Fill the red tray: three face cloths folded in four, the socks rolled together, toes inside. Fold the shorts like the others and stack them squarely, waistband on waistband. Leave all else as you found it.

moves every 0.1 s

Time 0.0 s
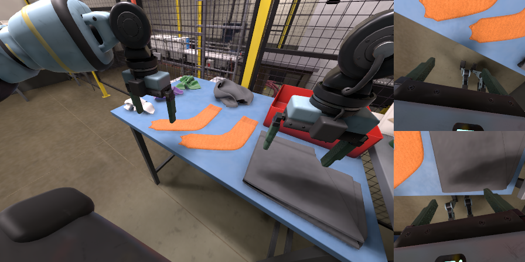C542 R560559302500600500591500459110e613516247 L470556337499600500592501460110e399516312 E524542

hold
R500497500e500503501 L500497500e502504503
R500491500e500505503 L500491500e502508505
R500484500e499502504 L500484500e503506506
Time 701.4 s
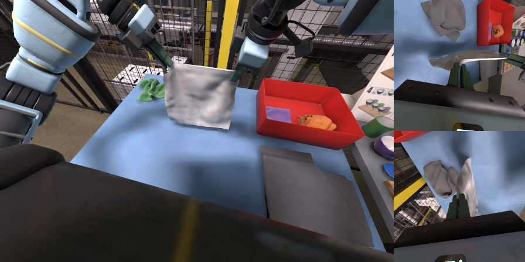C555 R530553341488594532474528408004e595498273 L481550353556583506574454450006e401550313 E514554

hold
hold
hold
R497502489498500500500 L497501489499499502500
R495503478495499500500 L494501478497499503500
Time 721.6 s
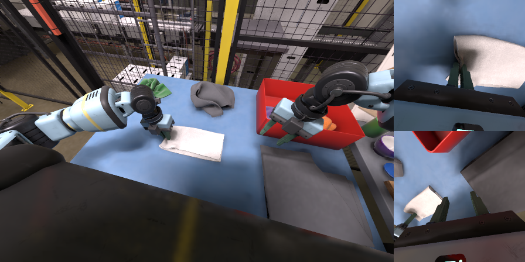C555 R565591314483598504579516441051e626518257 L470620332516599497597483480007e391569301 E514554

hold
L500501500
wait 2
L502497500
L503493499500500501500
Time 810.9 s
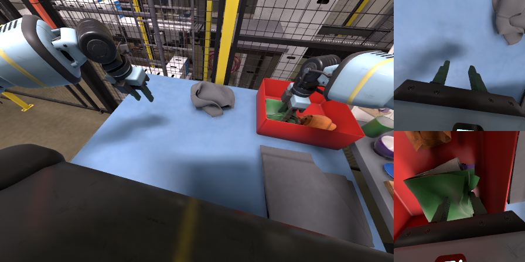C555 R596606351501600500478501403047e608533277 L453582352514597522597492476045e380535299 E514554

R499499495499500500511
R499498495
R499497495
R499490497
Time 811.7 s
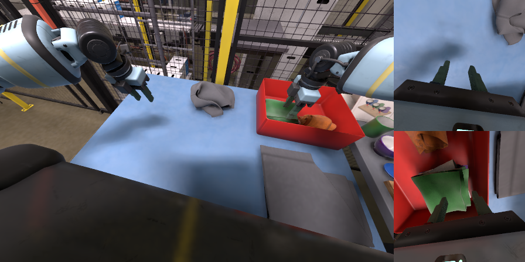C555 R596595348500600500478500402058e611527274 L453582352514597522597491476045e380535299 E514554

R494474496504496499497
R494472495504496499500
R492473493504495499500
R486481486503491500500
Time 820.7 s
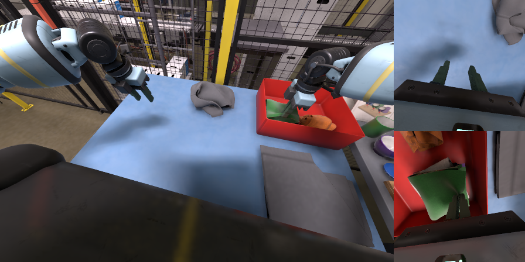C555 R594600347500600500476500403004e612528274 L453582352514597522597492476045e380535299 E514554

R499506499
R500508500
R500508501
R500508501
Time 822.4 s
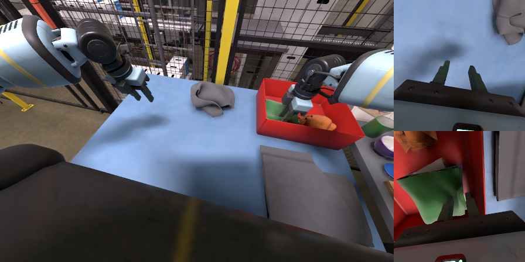C555 R593602345500600500476500403028e613529273 L453582352514597522597492476045e380535299 E514554

R499483499
R499482499500500500504
R498478498501498500500
R496474497502496499506
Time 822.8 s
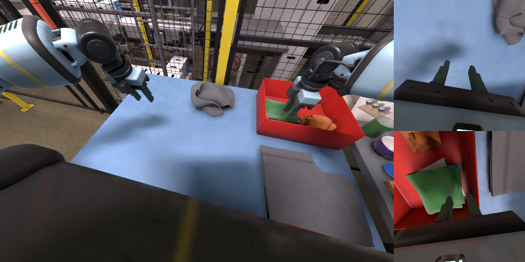C555 R592593344500600502478502403034e614525271 L453582352514597522597491476045e380535299 E514554

R495473496503496499500
R493473495503495499500
R486480487503491500500
R477489479502488501504e509487487
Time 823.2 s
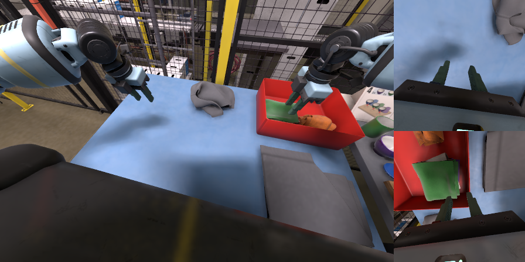C555 R587584340501600506489506401038e617519267 L453582352514597522597491475045e380535299 E514554

R472492476502486501500
R471492476502486501500
R472493475502486501500
R472492476502486501504
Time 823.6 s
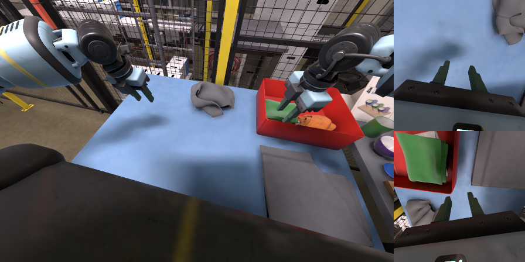C555 R575580329498599510510510401042e620515262 L453583352514597522597491475045e380535299 E514554

R472492476501486501500
R472492475501486501503
R472493475502486501500e501493495
R474493477502487501500e500492496
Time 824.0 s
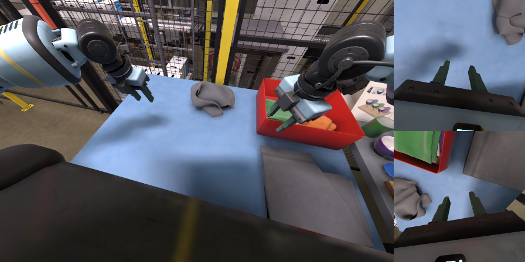C555 R562577318494599512531513406045e621512260 L453582352514597522597492476045e380535299 E514554

R484496486501492501500
R495498496
hold
hold
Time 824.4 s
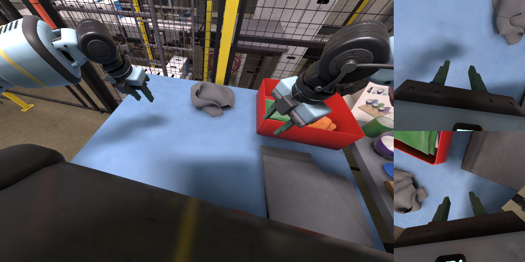C555 R560576316493599512535514407045e621511259 L453582352514597522597492476045e380535299 E514554

hold
hold
L515501510502502499504
L531503521504503499508
L537504525504503500500
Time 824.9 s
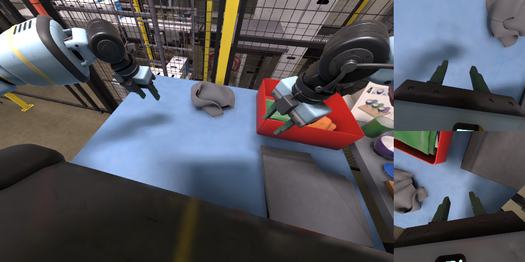C555 R560576316493599512535514407045e622511259 L459583356515596524596491473053e386535304 E514554

L536503524504502499504
L535502523505502499500
L535502524505503499505
L535503524505503499500e530499516
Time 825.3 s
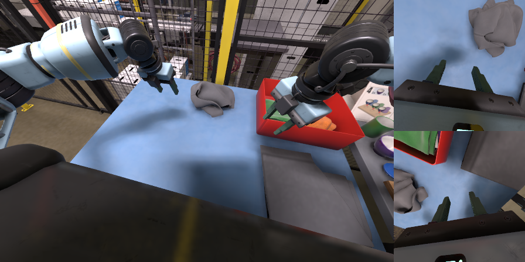C555 R560576316493599512535514407045e621511259 L475584367517594529595492469062e399537313 E514554

L535503524505503499504
L535502524505503499500
L535503524505503499504
L535503524505503499500
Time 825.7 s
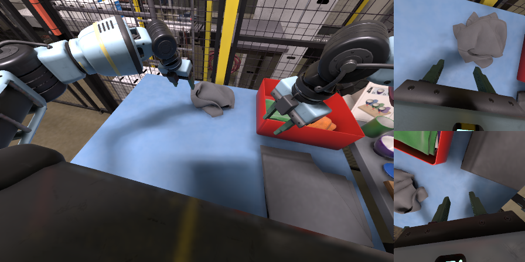C555 R560576316493599512535514407045e621511259 L490585378520592535593494464070e414537319 E514554

L535504524505502499500
L532510523504502499500
L530516522505503499500e534507506
L529519522505503500500
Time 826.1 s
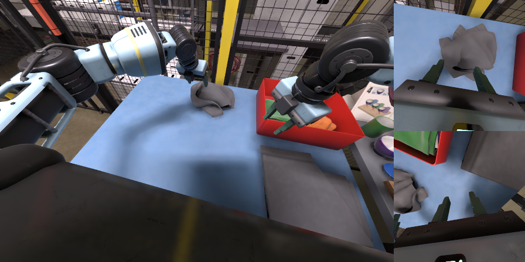C555 R560576316493599512535514407045e621511259 L505590388522589540591495460070e430540322 E514554

L529518522505502500500
L530519521505502500500
L527520520505502500500
L517521513
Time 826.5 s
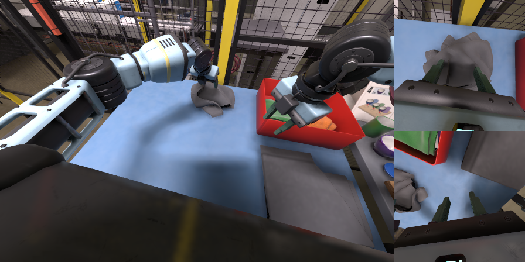C555 R560576316493599512535514407045e621511259 L518598397523586545590498456070e447545322 E514554

L506523506
L500524503
L500525502
L501525501
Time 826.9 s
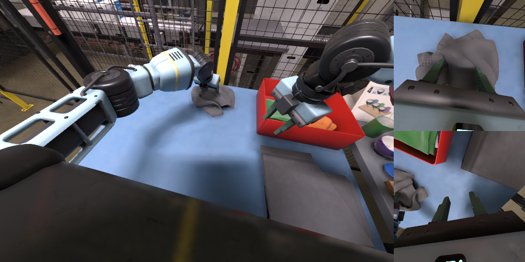C555 R560576316493599512535514407045e622511259 L519608399524586546590498456070e452551321 E514554

L501525501
L500520501
L500516500
L499516499e503504498
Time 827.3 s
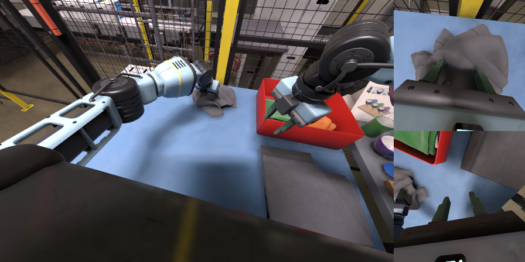C554 R560576316493599513535514407045e622511260 L520614400523585547590499456070e455555320 E514554

L499517499
L499514499499500500497
L500513499498500499509
L500512499497500499490
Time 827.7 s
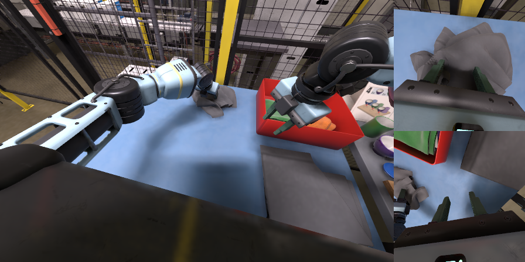C554 R560576316493599512535514407045e622512260 L520616401523585548590500456070e455555320 E514554

hold
L501512498498500499507
hold
hold
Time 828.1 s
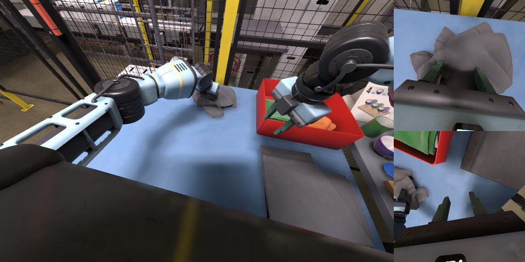C554 R560576316493599512535514407045e622511260 L520616401523585548590500456071e455555320 E514554

L500511498497500499497
hold
L500511496
L496511487496500499500
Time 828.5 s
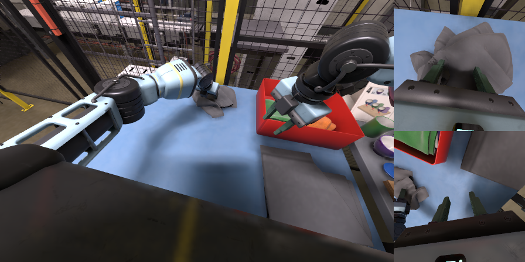C555 R560576316493599512535514407045e622511260 L520616400523585548590501456069e455555320 E514554

L491511477494500500500
L487511471493499501500
L486510470493498501500
L486510471493499501500e474499501
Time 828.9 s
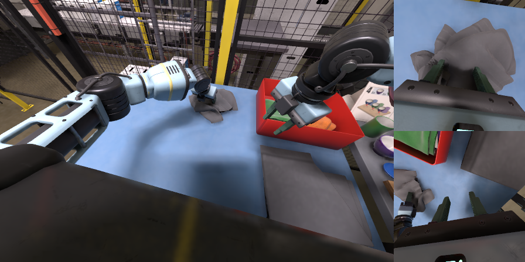C555 R560576316493599512535514407045e621511259 L515616390521587544590500457069e443554322 E514554

L486511471493499501500e476498501
L485511470493498501500e478500500
L486510472493498501500e481501499
L490511482494499501500
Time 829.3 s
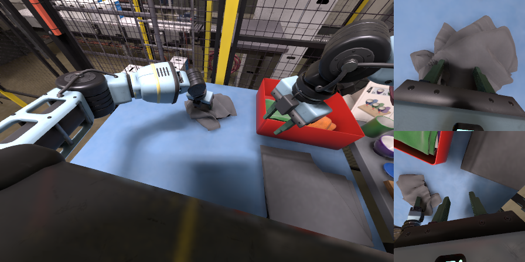C555 R560576316493599513535514407045e621511259 L510616379519590540591499459069e433552322 E514554

L495511492
hold
hold
hold
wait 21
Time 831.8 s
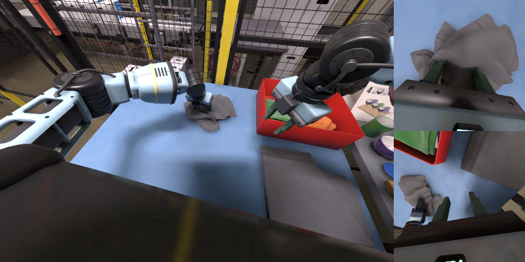C555 R560576316493599512535514407045e621511259 L510616378519590539591499459069e433552322 E514554

L492507483495499500500
L486505470493498501500
L482505465493497501500
L482506464494497501500
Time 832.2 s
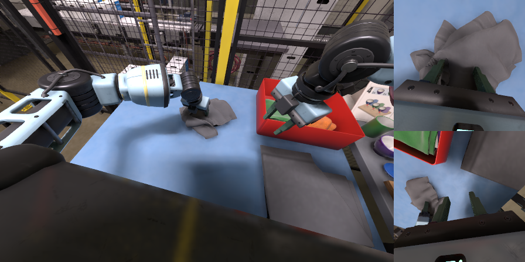C555 R560576316493599512535514407045e621511259 L504616366517593534592498461069e426551321 E514554

L482506465494497501500e478499496
L482506465494497501500e480497496
L481507464494498501500
L481506464494498501500
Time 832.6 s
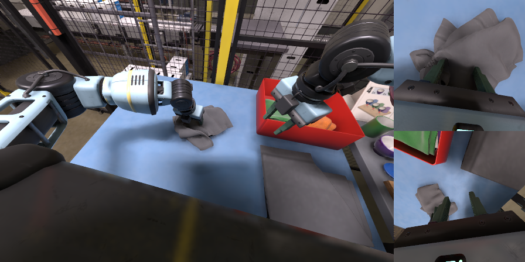C555 R560576316493599512535514407045e621511259 L497616352515595529593497464069e417550319 E514554

L481506464494497501500
L482507464494497502500
L482507465494498502500
L483506467494498501500e484500494
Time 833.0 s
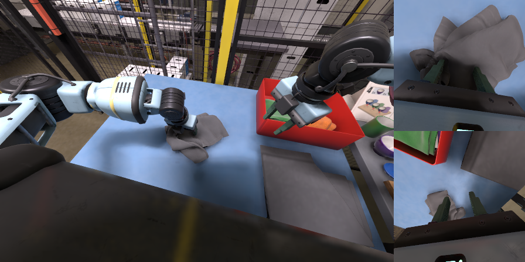C555 R560576316493599512535514407045e621511259 L490616337512596524595497468069e409551317 E514554

L488506478
L494506490
hold
hold
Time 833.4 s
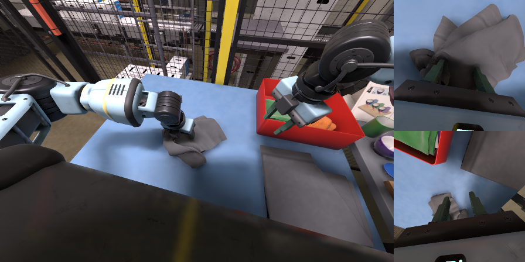C555 R560576316493599512535514407045e621511259 L489616334512597523595496468068e407550316 E514554

L496491499495495499497
L494476501492491498490
L494467503492490498490
L494467504492490498500
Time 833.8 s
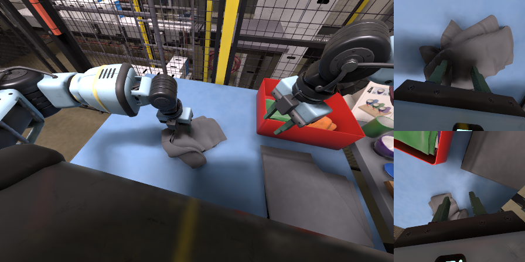C555 R560576316493599512535514407045e622511259 L487605335511598515598492481056e405546315 E514554

L494475508492488498500e495486499
L494485512492487499500
L494489515493486500500
L494490515493486500500
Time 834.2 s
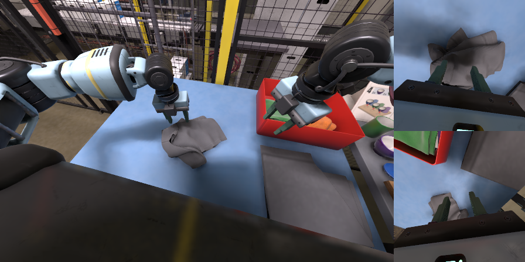C555 R560576316493599512535514407045e621511259 L484598340511599506599489502056e404542315 E514554

L494490515492486499497
L494489515492486499495
L494490515493486499500
L494490515493486500500
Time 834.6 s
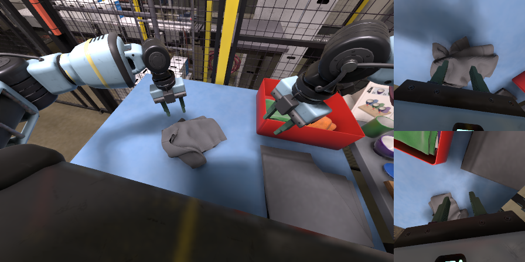C555 R560576316493599512535514407045e621511259 L481594347512599497596489525051e405541316 E514554

L494490515493486500500
L494490515493486499496
L493490515493486499500
L493490514493487500500
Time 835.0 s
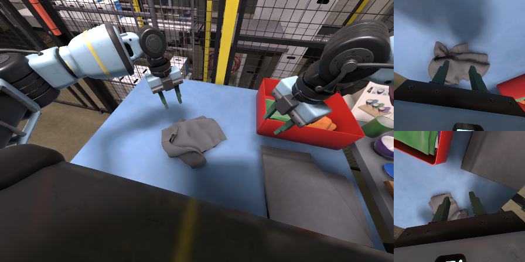C555 R560576316493599512535514407045e621511259 L478589353515598489588492546047e406540316 E514554

L494490514493486500500
L494491514493487499500
L497494509496492499500
L499498503499497500497
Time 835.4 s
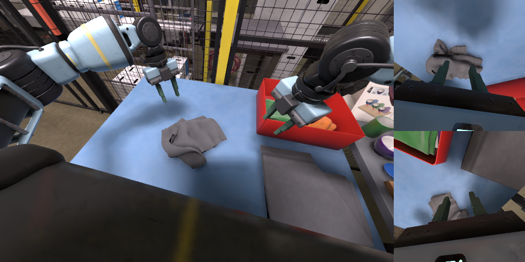C555 R560576316493599512535514407045e621511259 L476586358518597483580496560046e408539317 E514554

L500500500500500500497
Le500496500
hold
hold
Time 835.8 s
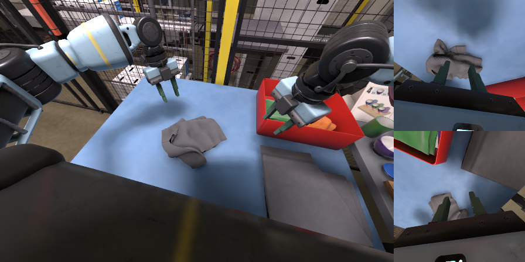C555 R560576316493599512535514407045e621511259 L476586358518597483580496559044e408538317 E514554

hold
hold
L503510499500495504500
L506519498499490508500
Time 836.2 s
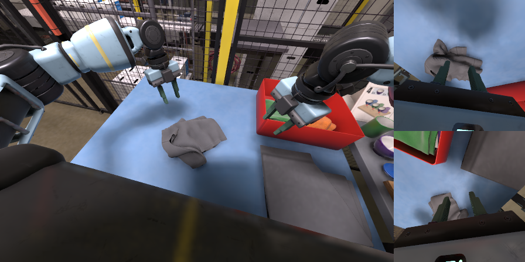C555 R560576316493599512535514407045e622511259 L477589357514598484577499564044e409539318 E514554

L508522498499488509500
L508522498499488509497
L507522498499488509500
L507522498499488509500
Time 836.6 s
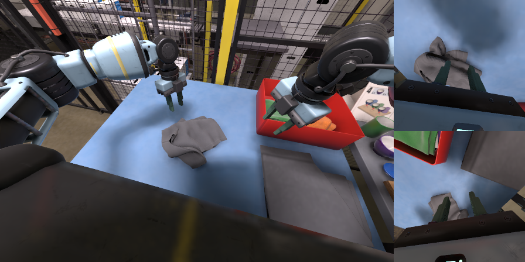C555 R560576316493599512535514407045e621511259 L480599357504599484563510577041e416541320 E514554

L508522498499488509500
L508522497499488509500
L507522497499488509500
L507521498499489509500
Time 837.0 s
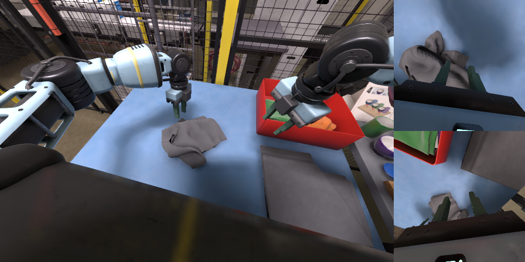C555 R560576316493599512535514407045e621511259 L484608355493598482546519587041e424545321 E514554

L504519499e513505502
L502517500500498501500e505504501
L500516500
L500515500
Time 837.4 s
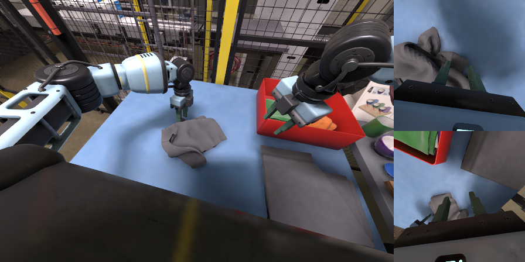C555 R560576316493599512535514407045e621511259 L484615355491598481542521588041e428547322 E514554

L500516500
L500515500
L500509500
L500503500500500500491
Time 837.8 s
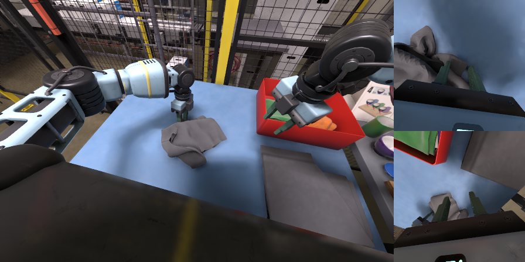C555 R560576316493599512535514407045e621511259 L484620355491598481542521588041e429550321 E514554

L499501499
L499501499500500500484
L499501499
L499500498500500500490
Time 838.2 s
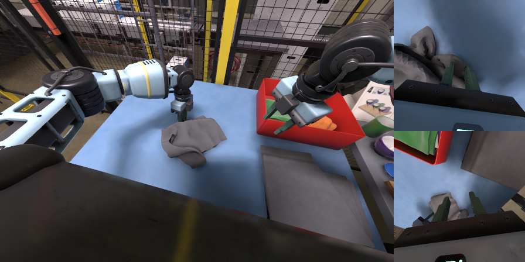C555 R560576316493599512535514407045e621511259 L484621355491598481542521588018e428550321 E514554

L499500498500500500490
L499500498500500500493
L499501498
L499501498500500500494
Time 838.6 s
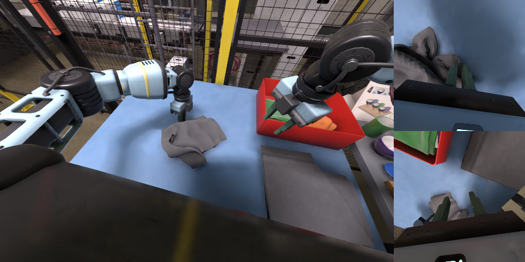C555 R560576316493599512535514407045e621511259 L484621354491598481542521588011e427550321 E514554

L499501498500500500494
L499501499500500500495
L500501499
hold
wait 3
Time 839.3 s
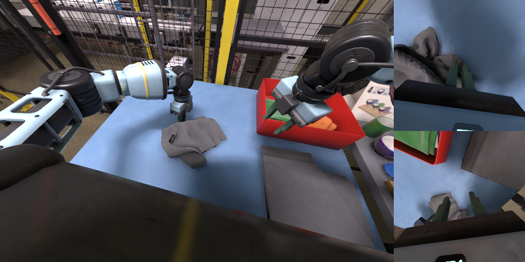C555 R560576316493599512535514407045e621511259 L483621353491598481542521588011e427550321 E514554

L496487507501500498500
L492474515501500496500
L490468519501500495500
L491468517501499494500
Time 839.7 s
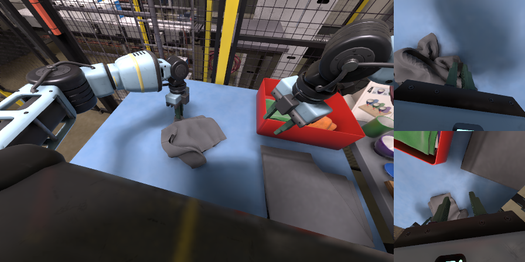C555 R560576316493599512535514407045e621511259 L481612358496598482543518588011e424547321 E514554

L492464510501497492500e483483498
L493461504500496489500e476483495
L492460501500495487500
L492460499500495486500
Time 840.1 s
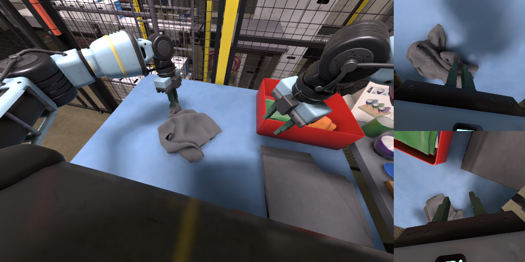C555 R560576316493599512535514407045e621511259 L477596361512598484540510591011e413541319 E514554

L493459500500495487500
L493460500500495487500
L493461500500495487500
L493461500500495487500e480491490
